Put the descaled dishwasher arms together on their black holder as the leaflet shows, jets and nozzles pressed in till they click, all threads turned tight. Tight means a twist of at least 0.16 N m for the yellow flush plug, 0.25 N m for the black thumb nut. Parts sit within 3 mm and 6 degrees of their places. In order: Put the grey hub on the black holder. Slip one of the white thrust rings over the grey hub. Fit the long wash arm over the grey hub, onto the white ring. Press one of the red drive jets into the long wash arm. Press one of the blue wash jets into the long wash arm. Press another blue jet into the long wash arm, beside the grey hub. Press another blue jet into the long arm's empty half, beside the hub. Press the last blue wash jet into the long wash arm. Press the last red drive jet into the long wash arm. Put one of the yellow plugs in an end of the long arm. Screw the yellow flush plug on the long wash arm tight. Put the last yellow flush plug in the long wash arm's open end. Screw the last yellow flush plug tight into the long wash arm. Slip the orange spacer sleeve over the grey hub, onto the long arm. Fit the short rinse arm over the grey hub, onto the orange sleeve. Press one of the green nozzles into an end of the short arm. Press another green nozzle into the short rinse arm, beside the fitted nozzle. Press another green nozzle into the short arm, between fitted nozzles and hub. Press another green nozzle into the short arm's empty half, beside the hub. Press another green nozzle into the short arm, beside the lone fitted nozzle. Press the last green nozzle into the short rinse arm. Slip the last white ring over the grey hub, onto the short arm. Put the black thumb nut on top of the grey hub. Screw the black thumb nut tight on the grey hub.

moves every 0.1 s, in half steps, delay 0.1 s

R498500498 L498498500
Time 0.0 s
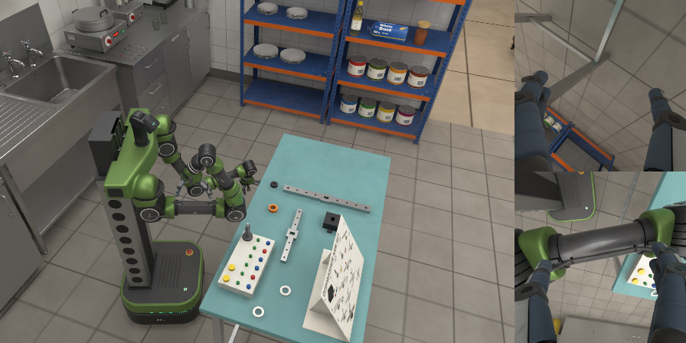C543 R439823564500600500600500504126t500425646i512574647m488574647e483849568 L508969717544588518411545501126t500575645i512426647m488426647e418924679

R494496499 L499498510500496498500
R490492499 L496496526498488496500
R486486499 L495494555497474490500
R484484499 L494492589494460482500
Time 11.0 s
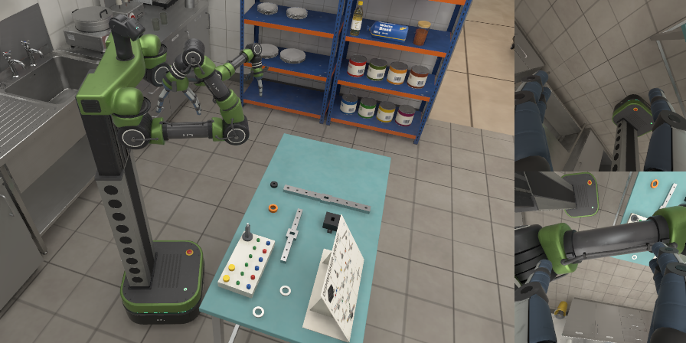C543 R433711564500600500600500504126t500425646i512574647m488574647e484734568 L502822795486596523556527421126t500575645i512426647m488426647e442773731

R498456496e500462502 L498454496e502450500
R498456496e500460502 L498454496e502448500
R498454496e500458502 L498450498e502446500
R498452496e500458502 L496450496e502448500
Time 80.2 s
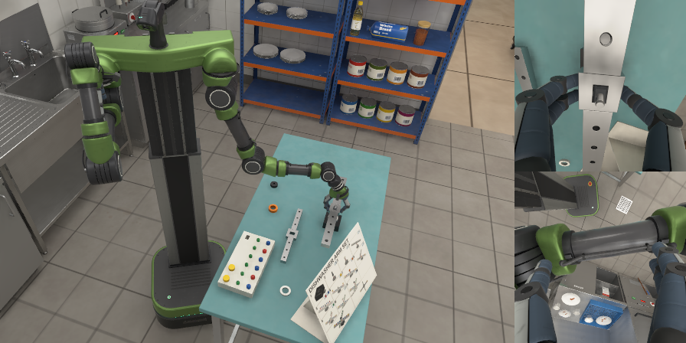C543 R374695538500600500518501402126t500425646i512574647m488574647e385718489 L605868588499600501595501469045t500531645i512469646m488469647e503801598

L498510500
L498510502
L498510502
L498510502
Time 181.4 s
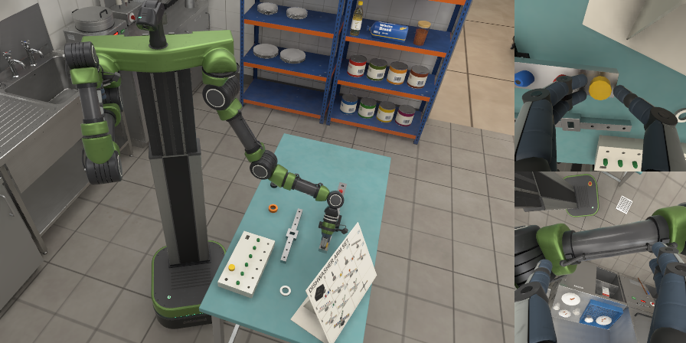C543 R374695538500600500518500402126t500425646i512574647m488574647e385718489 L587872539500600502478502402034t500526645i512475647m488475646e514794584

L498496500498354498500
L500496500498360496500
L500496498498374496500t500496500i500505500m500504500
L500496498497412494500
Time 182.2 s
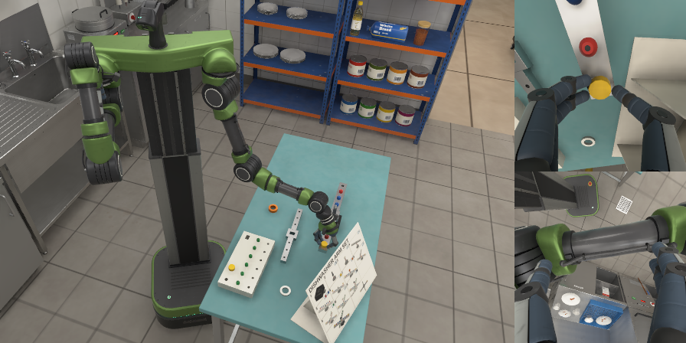C543 R374695538500600500518501402126t500425646i512574647m488574647e385718489 L587872538499600500577501437027t500525645i512480647m488479646e497802587

L498498502500580500500t500482493i500512495m500511496
L498498500500614500500t500478490i500517493m500516494
L498498500498632500500t500483494i500515495m500512496
L498498500498644500500t500482493i500517494m500514495
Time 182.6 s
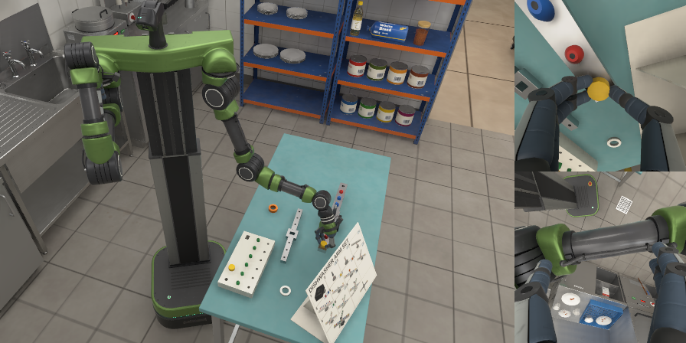C543 R374695538500600500518500402126t500425646i512574647m488574647e385718489 L587872538499600502545502411020t500519643i512482646m488482645e500801587

L500496500496650500500t500480491i500519493m500516494
L500496500496652500500t500478490i500519492m500517493
L498496502496652502500i500519493m500516494
L498496502498650502500t500479491
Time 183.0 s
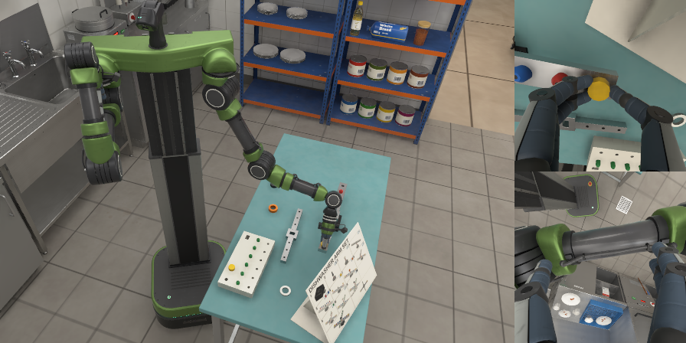C543 R374695538500600500518500402126t500425646i512574647m488574647e385718489 L587872538501600501465501406019t500519644i512482646m488482645e512795584

L496496502500650502500t500481492i500517494m500514495
L494494503500618504500t500491497i500508498m500506498
L492494503500572504500t500501500i500499500m500499500
Lt500502500i500498500m500498500
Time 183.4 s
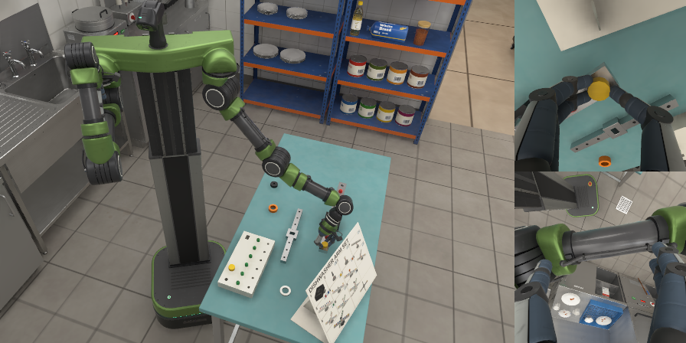C543 R374695538500600500518500402126t500425646i512574647m488574647e385718489 L588873538501600500411501455020t500519644i512482646m488482645e527783577

L494494503500508502500t500503500i500497500m500497500
L496496502500470500500
L498496502500424500500
L498498502500384500500
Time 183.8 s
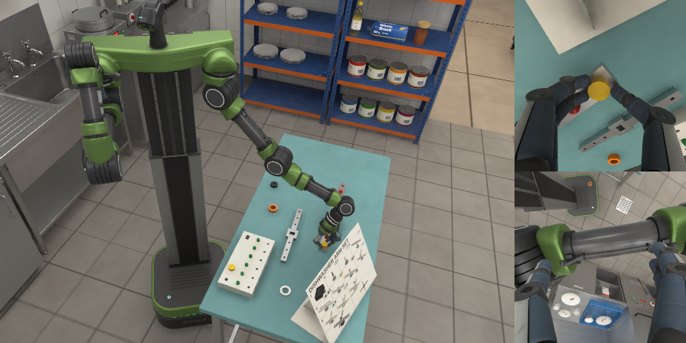C543 R374695538500600500518500402126t500425646i512574647m488574647e385718489 L587872538500600500411500455027t500522644i512479646m488478646e530781576

L498496502500362500500t500501500i500497500m500498500
L496496502498354500500t500502501
L496496502498350498500m500498501
L496496500498350498500t500502501i500498500m500498501
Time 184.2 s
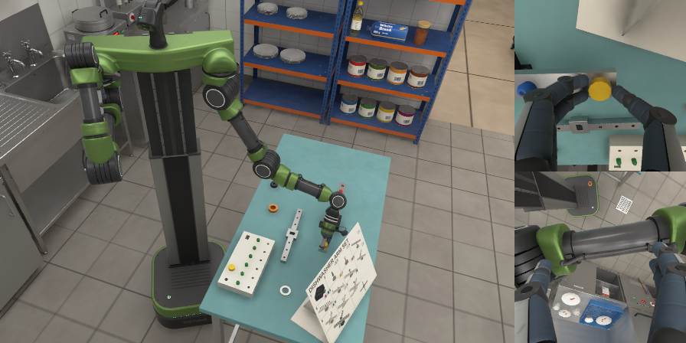C543 R374695538500600500518501402126t500425646i512574647m488574647e385718489 L588872538500600502464501407030t500524645i512476646m488477646e517792582

L496496500498350498500
L498496500498356498500t500501500
L498496500498362496500t500501500
L500496498497386494500t500496500i500504500m500505500
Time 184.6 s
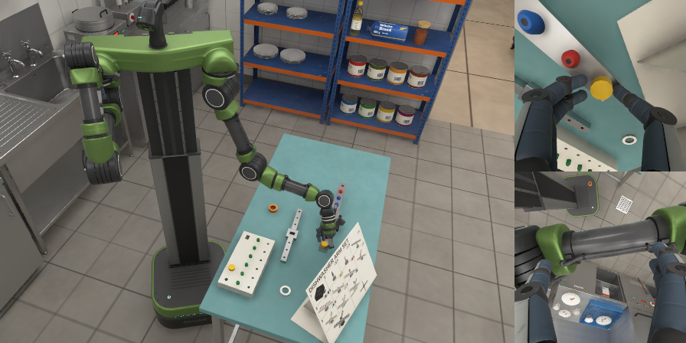C543 R374695538500600500518501402126t500425646i512574647m488574647e385718489 L587872539498600501544502410033t500525645i512475646m488475647e503800586

L500496498497424494500
Lt500496500i500504500m500505500
L500498500500486498500t500501500i500501500m500501500
Lt500494498i500504499m500504499
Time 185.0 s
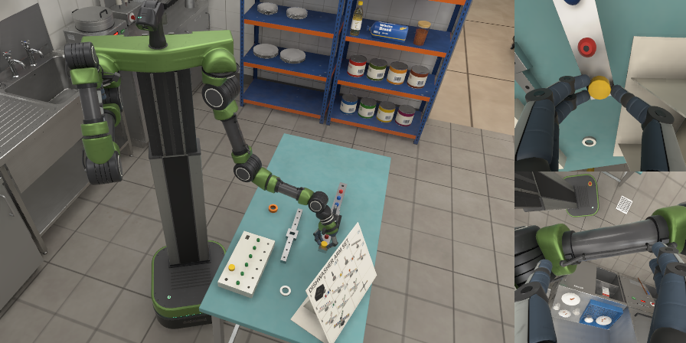C543 R374695538500600500518501402126t500425646i512574647m488574647e385718489 L587872538500600500577500436025t500522645i512479646m488480647e497802587

Lt500484494i500512496m500512496
L498498502t500476490i500518494m500519493
Lt500477489i500519493m500519492
L498498502500504500500t500478490m500518493
L496498502500534500500t500480492i500517494m500517494
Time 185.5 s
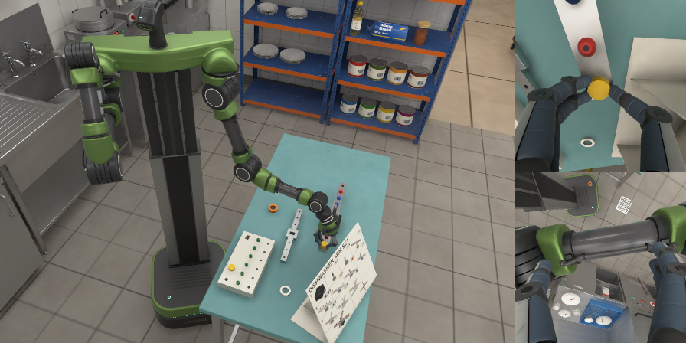C543 R374695538500600500518500402126t500425646i512574647m488574647e385718489 L588872538500600500577500437019t500518644i512481646m488482646e497802587

L496498502500572500500m500516494
L496498502500606500500t500481492
L498498502500630500500i500516494
L500498502498642500500
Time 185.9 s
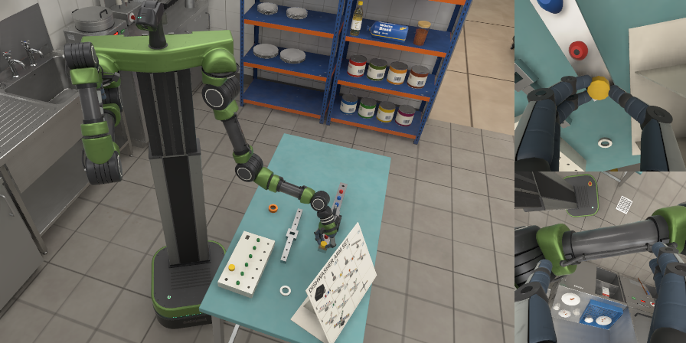C543 R373695538500600500518501402126t500425646i512574647m488574647e385718489 L587872538499600501556501417019t500519644i512481646m488483646e500801587

L500496502496650500500t500482493i500515495m500515495
L500496502496652500500
L500496502496652502500
L498496502498652502500t500482493m500514495
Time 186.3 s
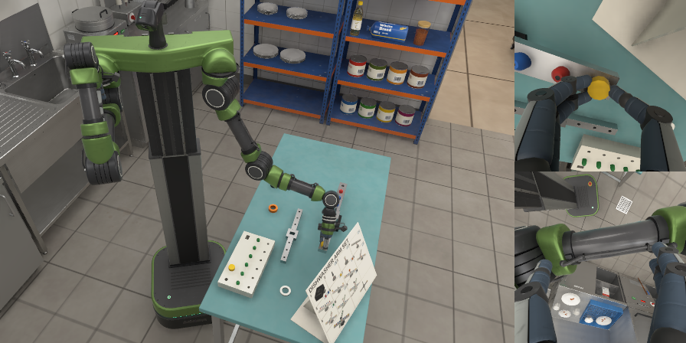C543 R374695538500600500518500402126t500425646i512574647m488574647e385718489 L587873538501600502480502402020t500519644i512481646m488483646e512796584

L496496502498652502500
L494494503498626504500t500491497i500507498m500507498
L494494503498580504500t500501500i500501500m500501500
Lt500502500i500499500m500499500
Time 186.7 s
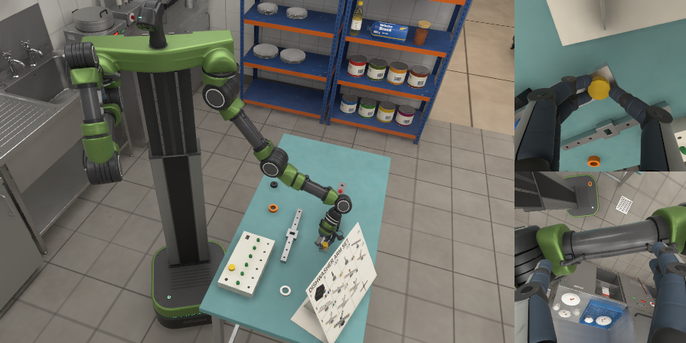C543 R374695538500600500518500402126t500425646i512574647m488574647e385718489 L588873538501600500415501447020t500519644i512481646m488483646e527784577

Lt500502500i500497500m500497500
L494496503502480500500t500503500i500496500m500496500
L496496500502434500500
L496498502500390500500t500501500
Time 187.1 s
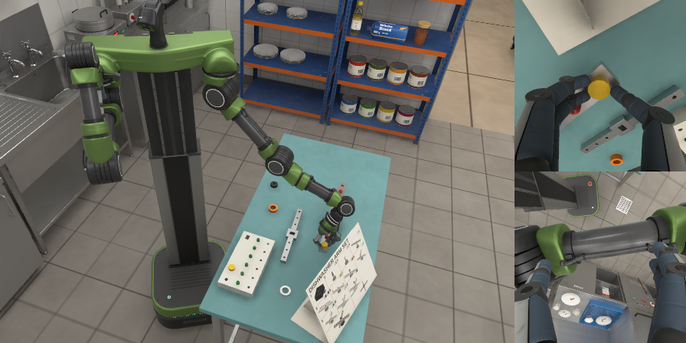C543 R374695538500600500518500402126t500425646i512574647m488574647e385718489 L587872538500600500408500460026t500522645i512478646m488480646e530781576

L496496502500364500500t500501500m500497500
L496496502498354500500t500502501i500499500m500497500
L496496500498352498500i500499500
L496496500498352498500i500499500
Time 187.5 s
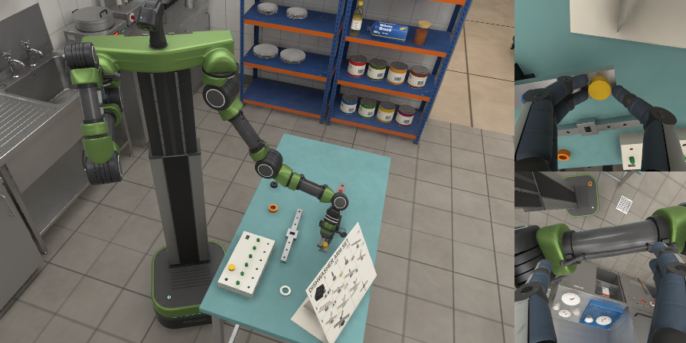C543 R374695538500600500518501402126t500425646i512574647m488574647e385718489 L587873538500600502452501413031t500524645i512476646m488476647e518792582

L498496500498350498500t500501500
L498496500498354498500
L500496500498360496500
L500496498498378496500t500495500i500505500m500505500
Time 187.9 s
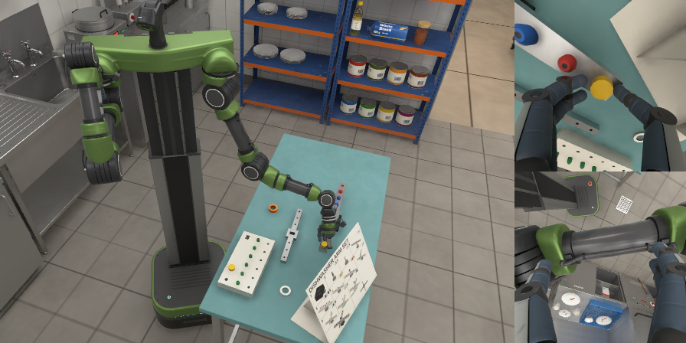C543 R374695538500600500518501402126t500425646i512574647m488574647e385718489 L587872539498600502531502405033t500526645i512475646m488475647e504800586

L502496498497416494500
L500496498500454496500t500498500m500505500
Lt500499500i500501500m500501500
L498498502500506498500t500491497i500506498m500507498
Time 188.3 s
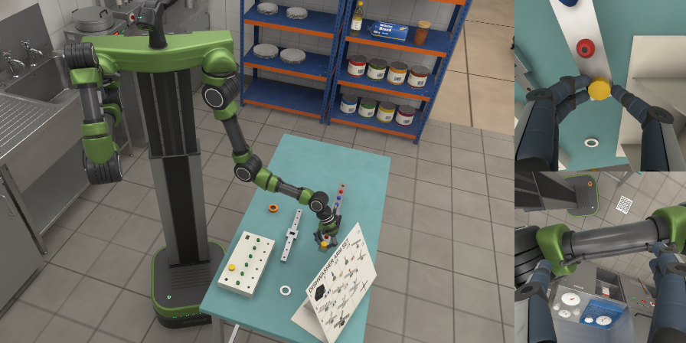C543 R374695538500600500518501402126t500425646i512574647m488574647e385718489 L588872538499600500576501435025t500522645i512479646m488480647e497802587

L498498502500544500500t500481492i500514495m500514495
L496500502500582500500t500479491i500517494m500516494
L498498502500616500500
L498498502498636500500t500480491i500517494m500516494
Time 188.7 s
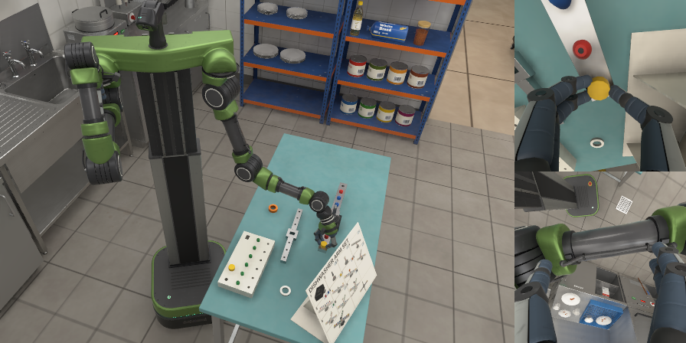C543 R374695538500600500518500402126t500425646i512574647m488574647e385718489 L587872538499600501565501424020t500519644i512481646m488482646e499802587

L500496502498646500500i500516494
L500496502496650500500t500480492
L500496500496652500500m500515494
L498496502496652502500
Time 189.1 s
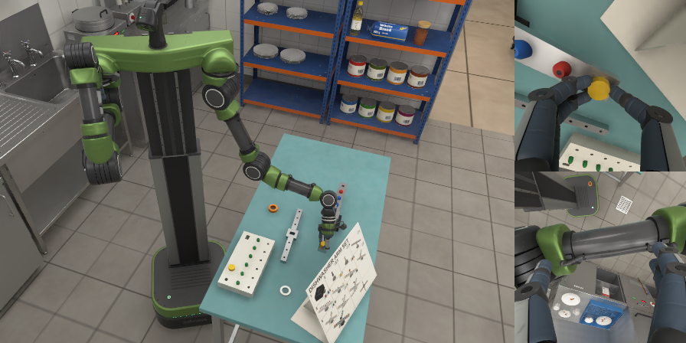C543 R373695538500600500518501402126t500425646i512574647m488574647e385718489 L587873538500600502494502400019t500519644i512482646m488482646e509797585

L498496502498652502500
L496496502498648502500t500484494i500513496m500512496
L494494503498614504500t500493498i500505499m500505499
L494494503498568504500t500501500i500499500m500499500
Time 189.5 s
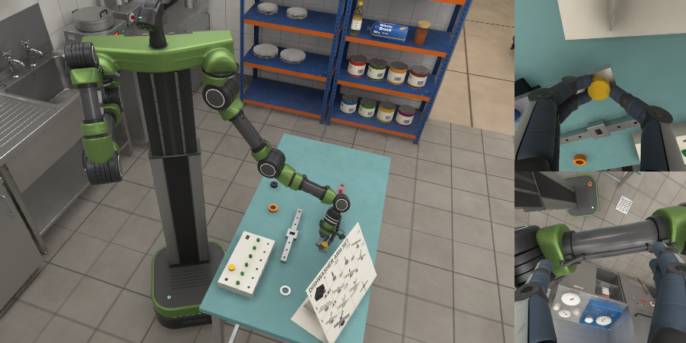C543 R374695538500600500518500402126t500425646i512574647m488574647e385718489 L588873538502600501423502437020t500519644i512482646m488483646e525786579

Lt500502500i500498500m500498500
Lt500503500i500497500m500497500
Lm500497500
Lt500502500i500498500
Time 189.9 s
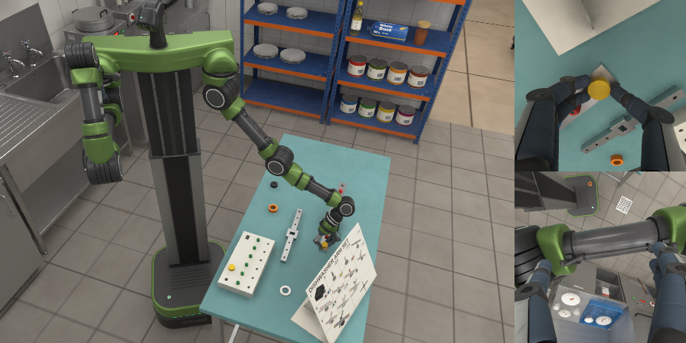C543 R374695538500600500518500402126t500425646i512574647m488574647e385718489 L587873538500600500408500462025t500522644i512479646m488480646e531780575

Lt500501500
Li500499500m500498500
Lt500502500i500498500m500498500
L496496502500496500500m500498500
L496496502500464500500t500502501
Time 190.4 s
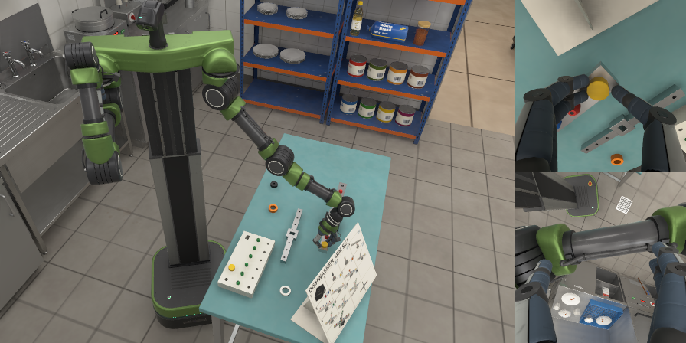C543 R374695538500600500518501402126t500425646i512574647m488574647e385718489 L587873538500600500407500462030t500524645i512477646m488477646e531780575

L498496502500418500500i500499500m500499500
L498498502500380500500
L496496502500360500500
L494496501500354500500
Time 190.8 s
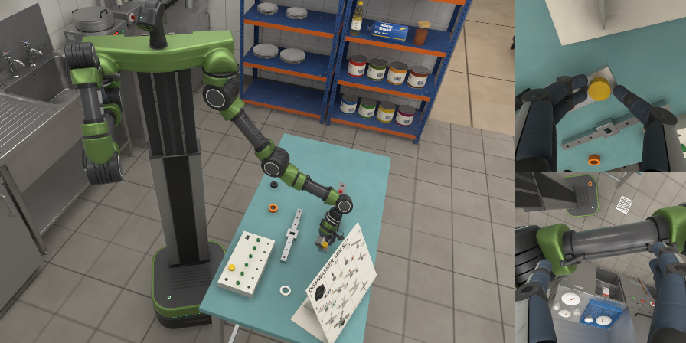C543 R374695538500600500518501402126t500425646i512574647m488574647e385718489 L588873538500600501425501433033t500526645i512475646m488476646e525786579

L496496500498352498500
L496498500498352498500
L498498500498352498500
L498498500498356498500
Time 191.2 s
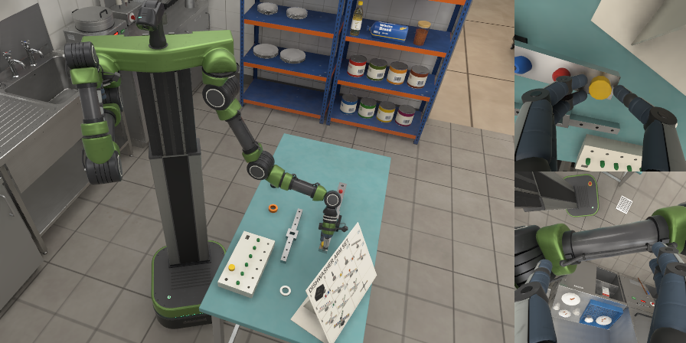C543 R374695538500600500518500402126t500425646i512574647m488574647e385718489 L587873538499600502497501400033t500526645i512475646m488476646e509797585

L498496500498362496500
L500496498497388494500t500495500i500504500m500504500
L500496498499428494500
L500496500500464496500t500498500i500504500
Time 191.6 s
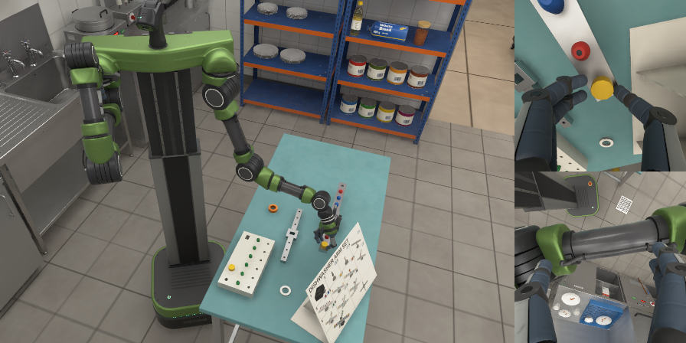C543 R374695538500600500518501402126t500425646i512574647m488574647e385718489 L587873539498600500567501426032t500525646i512476646m488476646e499802587

Lt500499500i500501501m500501501
L498498502500516500500t500493498i500504499m500504499
L498500502500556500500t500483493i500512496m500512496
L498500502500594500500t500475489i500519493m500519493
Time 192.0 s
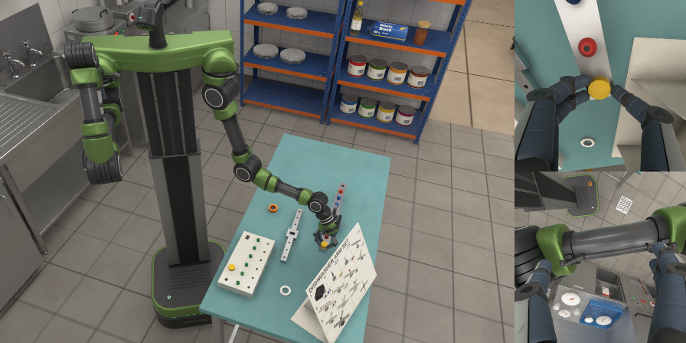C543 R374695538500600500518501402126t500425646i512574647m488574647e385718489 L587872538500600500576500436024t500521645i512479647m488480646e497802587

L498498502500624500500t500478490i500518493
L500496502498640498500t500479491m500516494
L500496502498648498500t500480491i500516494
L500496502496650500500t500481492i500515495m500515495
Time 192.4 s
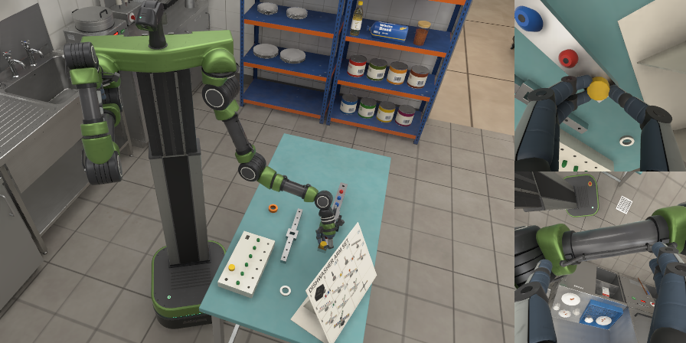C543 R373695538500600500518501402126t500425646i512574647m488574647e385718489 L587873538499600502529502404019t500518644i512481646m488482646e504800586

L500496502498652502500m500514495
L498496502498652502500t500482493i500514495
L498496502498652502500m500513495
L496496504498642502500t500487495i500510497m500509497
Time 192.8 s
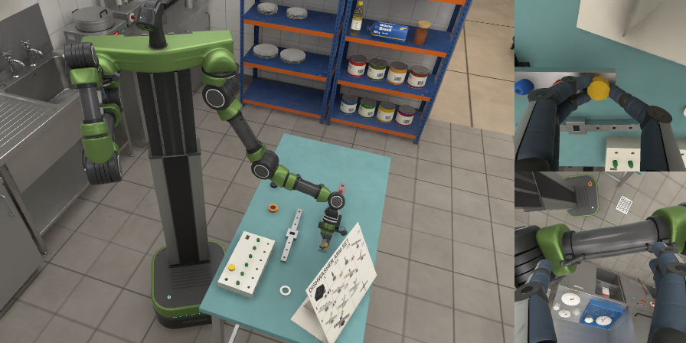C543 R374695538500600500518500402126t500425646i512574647m488574647e385718489 L587873538501600501449502414019t500518644i512481646m488482646e518792582

L494494505498600504500t500496499i500503499m500503499
Lt500501500i500499500m500499500
Lt500502500i500498500m500498500
L494494503500496502500t500503500i500497500m500497500
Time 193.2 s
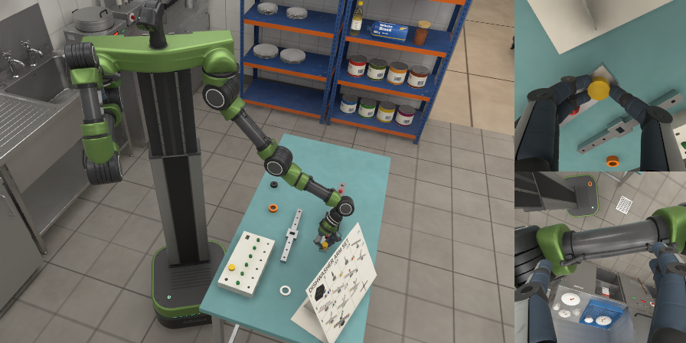C543 R374695538500600500518501402126t500425646i512574647m488574647e385718489 L587873538501600500409500459022t500520645i512480646m488481646e530781576

L496496502502452500500i500497500m500497500
L498496500502406500500t500502500
L496498500500372500500t500502500i500498500m500498500
L496496500498358500500
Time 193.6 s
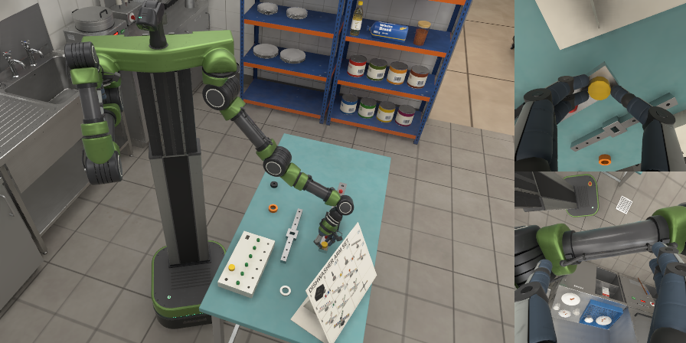C543 R374695538500600500518500402126t500425646i512574647m488574647e385718489 L587873538500600501417501444028t500523645i512477646m488478646e527784578

L496496502498354498500t500502500m500498500
L496496502498352498500i500499500
L496496500498350498500t500502501m500499501
L498496500498352498500m500499501
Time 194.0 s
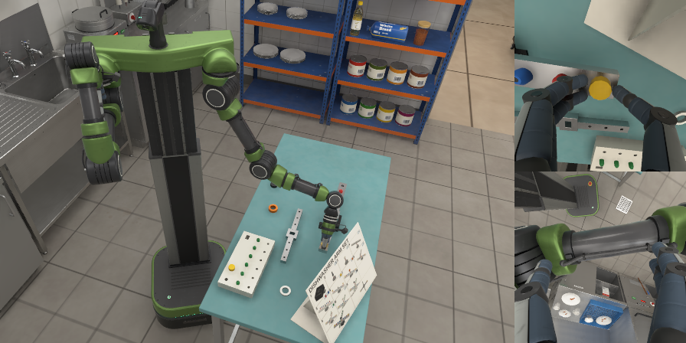C543 R374695538500600500518500402126t500425646i512574647m488574647e385718489 L587873539499600502482502402032t500525645i512476646m488476646e512796584

L500496500498358496500
L500496498498366496500t500498500i500502500m500502500
L500496498497400494500t500495500i500504500m500505500
L500496498498440496500t500495500i500504500m500505500
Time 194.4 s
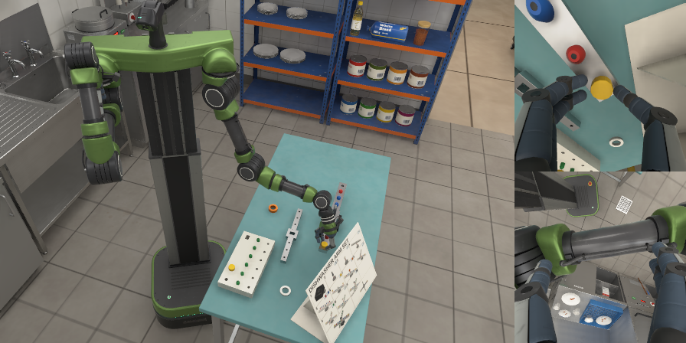C543 R374695538500600500518501402126t500425646i512574647m488574647e385718489 L587873539498600501558502419033t500526646i512476646m488475647e500801587

L500498500500474496500t500495500i500504500m500505500
Lt500498499i500501500m500501499
L498498502502524500500t500492497i500505499m500506498
L498498502500560500500t500485494i500511496m500512496
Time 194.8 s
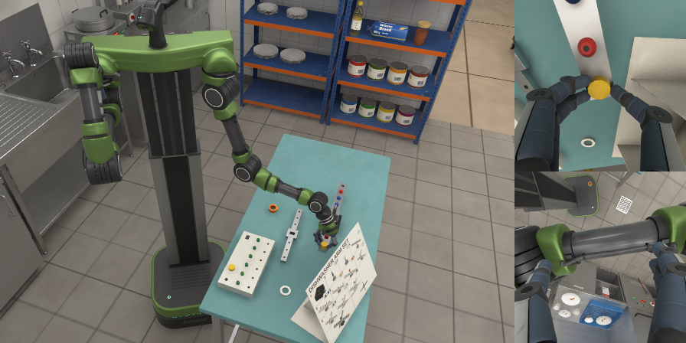C543 R374695538500600500518501402126t500425646i512574647m488574647e385718489 L588873538500600500577500436024t500521646i512479646m488480647e497802587

L498498502500592500500t500480491i500516494m500516494
L498496502498604500500t500484493i500513495m500513495
L500496502498584498500t500494498i500505499m500505499
Lt500501500i500499500m500499500
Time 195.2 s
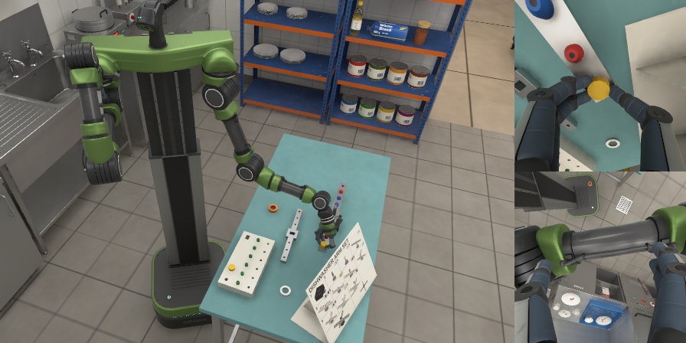C543 R374695538500600500518501402126t500425646i512574647m488574647e385718489 L587873538499600501547501412020t500519644i512481646m488482646e501801587

Lt500503500i500497500m500497500
Lt500503500i500496500m500496500
Lt500503500i500496500m500496500
hold
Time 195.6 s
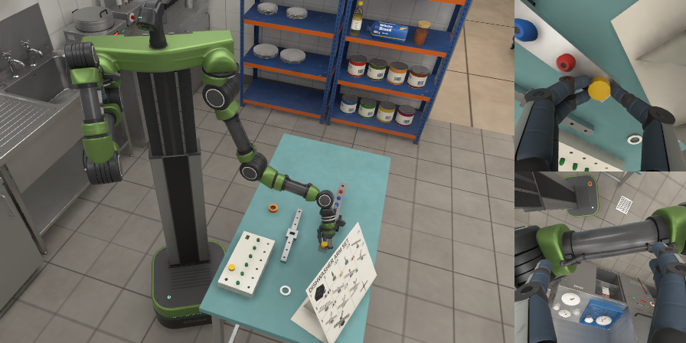C543 R374695538500600500518500402126t500425646i512574647m488574647e385718489 L588873538500600500527500404026t500522644i512478646m488480646e503800587

Lm500498500
Lt500502501m500498501
L498498500500488500500i500499501
L498498500500456500500
L498498502500426500500m500499500
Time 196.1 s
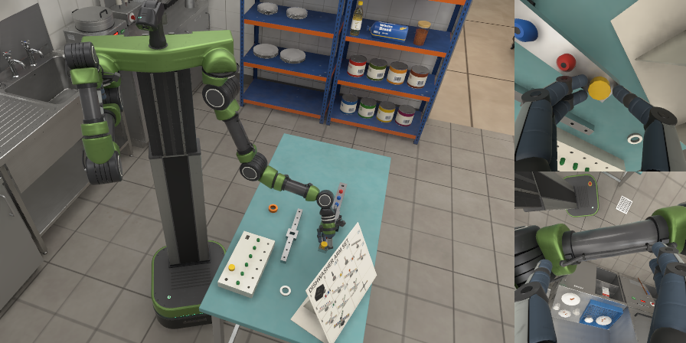C543 R374695538500600500518500402126t500425646i512574647m488574647e385718489 L588873538500600500528500404033t500525645i512475646m488476647e504800587

L496496502500404500500
L498496502500408498500t500495500i500506500m500505500
L498496500500434498500
Lt500495500i500506500m500505500
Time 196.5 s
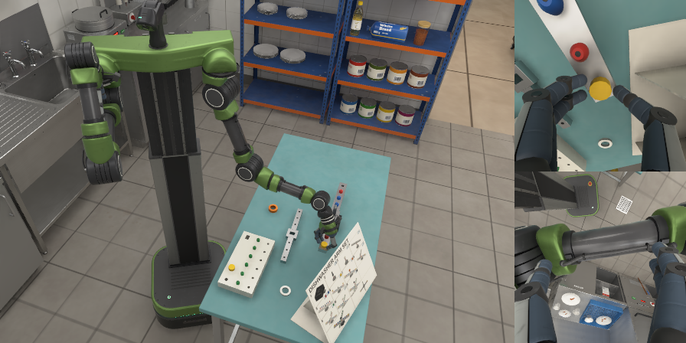C543 R374695538500600500518500402126t500425646i512574647m488574647e385718489 L587873539499600501567501425032t500525645i512476647m488476647e498802587

Lt500499500i500502500
Lt500492497i500506498m500506498
Lt500484493i500513495m500512495
Lt500483493i500514495m500514495
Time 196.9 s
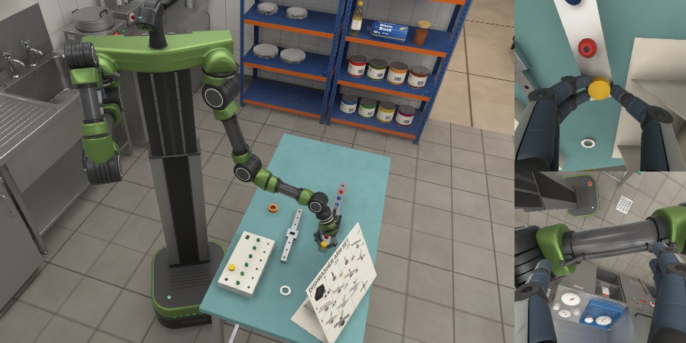C543 R374695538500600500518501402126t500425646i512574647m488574647e385718489 L588873538500600500577501436023t500521645i512480647m488481647e497802587

Lt500483493i500515495m500514495
Lt500483493
L498496500500518500500t500482493i500515495m500514495
L498496500498540500500i500515494
L498496500498560498500t500481492i500516494m500515495
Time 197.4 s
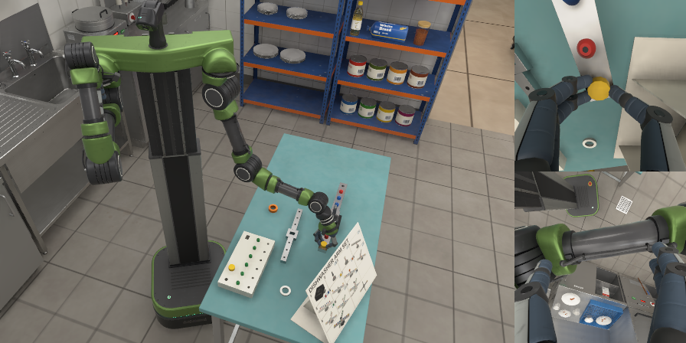C543 R374695538500600500518500402126t500425646i512574647m488574647e385718489 L587873538499600501574501433020t500519644i512482646m488482646e497802587

L498498500498572498500t500480491i500517493m500516494
L500496500498576498500t500478490i500519492m500518493
L500496500498576500500t500477490i500520492
L498498502500490500500m500518493
